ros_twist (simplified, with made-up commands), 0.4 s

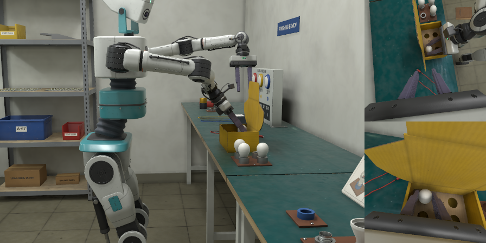R 586 68 72, 62 1 -79, 1 -100 0, 43. L 616 195 253, 1 -26 -97, -100 -2 0, 45. Base. Camera 215 -1750 393, 5 99 -15, 100 -5 0

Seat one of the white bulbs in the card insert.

right_twist: {linear: {x: 0.000, y: -0.001, z: -0.023}, angular: {x: 0.00, y: 0.00, z: 0.02}}
right_gripper: {position: 0.054}
left_twist: {linear: {x: 0.000, y: 0.000, z: 0.000}, angular: {x: 0.00, y: 0.00, z: 0.00}}
left_gripper: {position: 0.045}
cmd_vel: {linear: {x: 0.000, y: 0.000}, angular: {z: 0.000}}
